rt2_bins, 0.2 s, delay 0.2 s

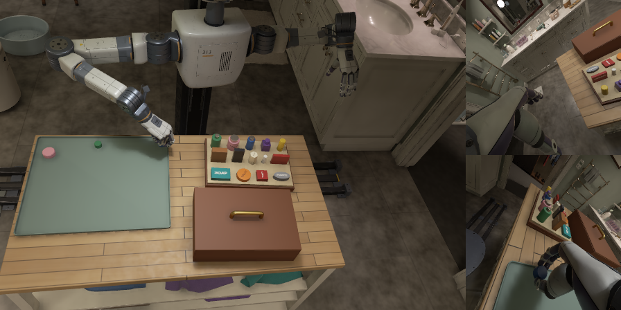R 349 -273 60, 0 0 -100, 52 85 0, 22, tips 15 29 124, 24 66 125, 6 66 125, -9 40 59, -21 39 54. L 399 391 299, 0 0 -100, -100 0 0, 96, tips 15 12 123, 21 -106 124, 4 -106 125, -13 -107 122, -28 -104 102. Base. Camera 1244 -475 1153, -55 32 -77, 33 93 15

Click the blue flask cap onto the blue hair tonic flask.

0 141 157 145 128 128 121 236 128 128 128 128 128 128 128 128 128 128 128 128 128 129 127 128 128 128 128 128 128 0 128 128 128 128 128 128 128 128 128 128 128 128 128 128 128 128 128 128
